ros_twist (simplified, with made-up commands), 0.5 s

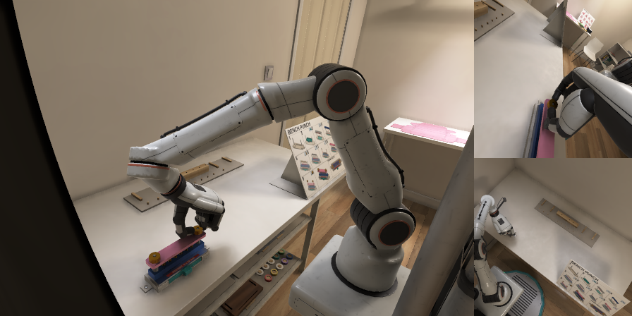R 454 252 878, 1 0 -100, -27 -96 0, 10, tips 24 44 154, 25 87 156, 9 64 89, -15 61 79, -31 59 72. Base. Camera -19 693 1406, 57 -71 -41, -76 -65 7

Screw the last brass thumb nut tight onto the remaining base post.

twist: {linear: {x: 0.002, y: 0.003, z: -0.001}, angular: {x: 0.01, y: 0.01, z: -1.37}}
gripper: {position: 0.000}
thumb: {thumb_x: 0.000, thumb_y: 0.000, thumb_z: 0.000}
index: {index_x: 0.000, index_y: 0.000, index_z: 0.000}
middle: {middle_x: 0.000, middle_y: 0.000, middle_z: 0.000}
ring: {ring_x: 0.000, ring_y: 0.000, ring_z: 0.000}
little: {little_x: 0.000, little_y: 0.000, little_z: 0.000}
cmd_vel: {linear: {x: 0.000, y: 0.000}, angular: {z: 0.000}}
